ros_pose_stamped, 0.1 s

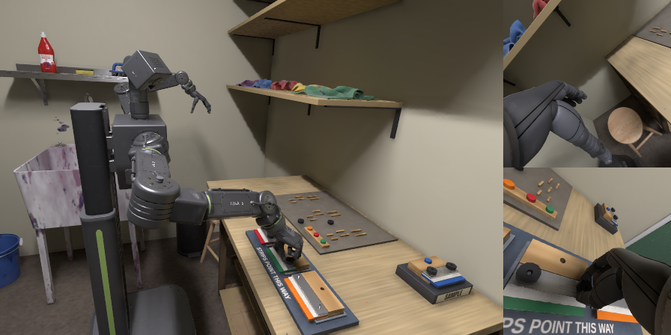R 426 -498 58, 1 0 -100, 89 -46 1, 8, tips 10 25 105, 17 54 105, 5 38 58, -8 35 52, -18 34 47. L 379 448 372, 0 0 -100, -100 0 0, 81, tips 13 10 103, 18 -89 104, 3 -90 105, -11 -90 102, -24 -88 86. Base. Camera 27 -1065 559, 39 87 -31, 92 -40 6
right_pose: {position: {x: 0.4262, y: -0.4982, z: 0.0579}, orientation: {x: 0.853, y: 0.521, z: 0.002, w: 0.002}}
right_gripper: {position: 0.0082}
right_thumb: {thumb_x: 0.0102, thumb_y: 0.0247, thumb_z: 0.1047}
right_index: {index_x: 0.0165, index_y: 0.0535, index_z: 0.1048}
right_middle: {middle_x: 0.0051, middle_y: 0.0375, middle_z: 0.0579}
right_ring: {ring_x: -0.0080, ring_y: 0.0345, ring_z: 0.0521}
right_little: {little_x: -0.0183, little_y: 0.0340, little_z: 0.0475}
left_pose: {position: {x: 0.3789, y: 0.4485, z: 0.3722}, orientation: {x: 0.707, y: -0.707, z: 0.000, w: 0.001}}
left_gripper: {position: 0.0806}
left_thumb: {thumb_x: 0.0126, thumb_y: 0.0104, thumb_z: 0.1033}
left_index: {index_x: 0.0177, index_y: -0.0891, index_z: 0.1042}
left_middle: {middle_x: 0.0034, middle_y: -0.0896, middle_z: 0.1052}
left_ring: {ring_x: -0.0105, ring_y: -0.0901, ring_z: 0.1021}
left_little: {little_x: -0.0236, little_y: -0.0879, little_z: 0.0857}
base: {forward: 0.0000, left: 0.0000, turn_left: 0.000}

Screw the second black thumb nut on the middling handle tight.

right_pose: {position: {x: 0.4253, y: -0.4989, z: 0.0582}, orientation: {x: 0.854, y: 0.520, z: 0.002, w: 0.002}}
right_gripper: {position: 0.0002}
right_thumb: {thumb_x: 0.0172, thumb_y: 0.0400, thumb_z: 0.0997}
right_index: {index_x: 0.0151, index_y: 0.0406, index_z: 0.1009}
right_middle: {middle_x: 0.0051, middle_y: 0.0375, middle_z: 0.0580}
right_ring: {ring_x: -0.0081, ring_y: 0.0345, ring_z: 0.0517}
right_little: {little_x: -0.0181, little_y: 0.0340, little_z: 0.0476}
left_pose: {position: {x: 0.3786, y: 0.4483, z: 0.3723}, orientation: {x: 0.707, y: -0.707, z: 0.000, w: 0.001}}
